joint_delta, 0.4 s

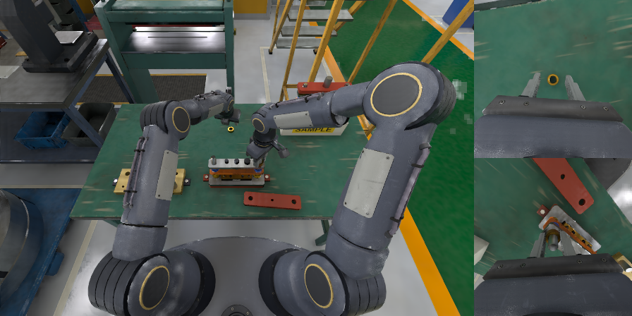R joints -8 42 13 102 -37 50 1, 451 -85 138, 0 0 -100, -71 71 0, 29. L joints -11 76 2 49 -32 37 15, 725 32 64, 41 -10 -91, -26 -97 -1, 51. Torso joints 584. Base. Head 0 56. Camera 45 0 766, 56 0 -83, 0 -100 0

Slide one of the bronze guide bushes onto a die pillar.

R500500500499500501499512 B500500500
